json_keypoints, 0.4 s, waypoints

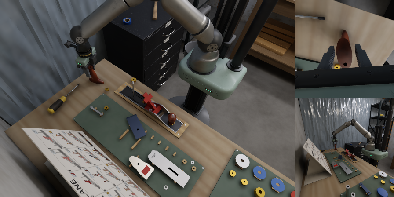R 483 -408 895, 0 0 -100, -93 -36 0, 44. Base. Camera 846 237 1639, -46 -34 -82, -62 78 3
{"arm": {"points": [482.0, -407.5, 1014.6, 512.3, -396.3, 894.7, 452.9, -419.0, 894.4]}, "base": [0.0, 0.0, 0.000]}

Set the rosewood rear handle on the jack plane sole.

{"arm": {"points": [482.8, -407.5, 1010.6, 493.6, -403.3, 890.5, 471.6, -412.0, 890.6]}, "base": [0.0, 0.5, 0.000]}
